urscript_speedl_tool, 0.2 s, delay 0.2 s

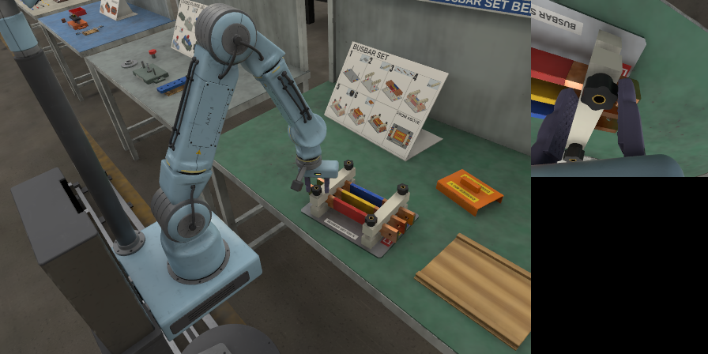R 40 716 807, 0 100 0, -98 0 21, 40. Camera 824, -8 63 77, 99 12 0

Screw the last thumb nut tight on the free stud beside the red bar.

speedl(in_tool([0.036, -0.007, -0.001, 0.00, 0.02, -2.22]), a=5)
rq_move(114)
